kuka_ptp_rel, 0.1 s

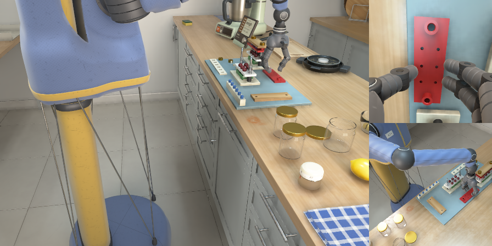R joints 104 17 -120 84 -66 16 -6, 869 -58 981, 0 0 -100, -96 30 -1, 39, tips 0 -32 177, 15 30 178, -15 30 178. Torso joints 776. Base. Camera -206 -1273 1518, 37 79 -48, 91 -42 0

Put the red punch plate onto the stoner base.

PTP_REL {A1 -0.51, A2 -0.02, A3 -0.08, A4 -0.09, A5 0.27, A6 -0.42, A7 -0.01}
GRIP(39.2)
